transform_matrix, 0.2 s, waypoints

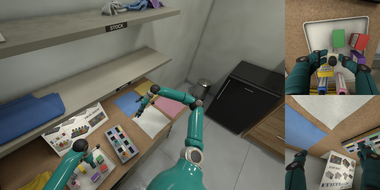R 600 -253 158, 33 41 -85, -79 62 0, 126, tips 0 -75 146, 12 74 147, -12 74 147. L 507 203 71, 0 0 -100, -100 -1 0, 24, tips 0 21 145, 12 -19 147, -12 -20 147. Base. Camera 115 185 949, 50 -51 -70, -68 -74 5
right matrix: -0.526 -0.786 0.325 0.600 -0.668 0.619 0.414 -0.253 -0.527 0.001 -0.850 0.158; gripper: 0.126; thumb: 0.000 -0.075 0.146; index: 0.012 0.074 0.147; middle: -0.012 0.074 0.147
left matrix: 0.006 -1.000 -0.003 0.507 -1.000 -0.006 -0.002 0.203 0.002 0.003 -1.000 0.071; gripper: 0.024; thumb: 0.000 0.021 0.145; index: 0.012 -0.019 0.147; middle: -0.012 -0.020 0.147
base: 0.000 0.000 0.000

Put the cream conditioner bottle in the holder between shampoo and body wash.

left gripper: 0.009; thumb: 0.000 0.013 0.142; index: 0.012 -0.011 0.145; middle: -0.012 -0.013 0.145
